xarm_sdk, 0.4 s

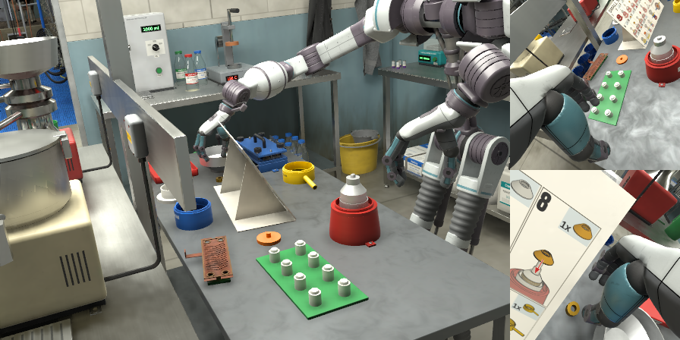R 694 -491 111, 0 0 -100, 99 -12 0, 48, tips 21 24 153, 34 92 155, 9 93 155. L 568 540 305, 1 0 -100, -65 76 -1, 69, tips 21 -13 153, 34 -102 155, 9 -103 155. Base. Camera 1265 1349 716, -35 -88 -34, -91 40 -9
right.set_servo_cartesian([694.3, -491.1, 111.2, 179.8, 0.0, 82.8])
right.set_gripper_position(344)
right.move_thumb(21.4, 23.8, 153.2)
right.move_index(33.8, 91.9, 154.7)
right.move_middle(8.7, 92.8, 154.5)
left.set_servo_cartesian([568.3, 539.6, 304.6, -179.6, 0.2, -139.8])
left.set_gripper_position(494)
left.move_thumb(21.1, -12.9, 153.0)
left.move_index(33.6, -102.3, 154.8)
left.move_middle(8.6, -102.5, 154.8)
base.move(0.0, 0.0, 0.0)

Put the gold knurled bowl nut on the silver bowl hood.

right.set_servo_cartesian([687.7, -488.9, 62.1, 179.8, 0.0, 82.3])
right.set_gripper_position(345)
right.move_thumb(21.3, 23.5, 153.2)
right.move_index(33.7, 91.9, 154.8)
left.set_servo_cartesian([568.4, 539.8, 304.5, -179.6, 0.2, -139.8])
left.set_gripper_position(498)
left.move_index(33.6, -102.5, 154.8)
left.move_middle(8.5, -102.8, 154.8)
base.move(-0.1, -0.1, 0.0)
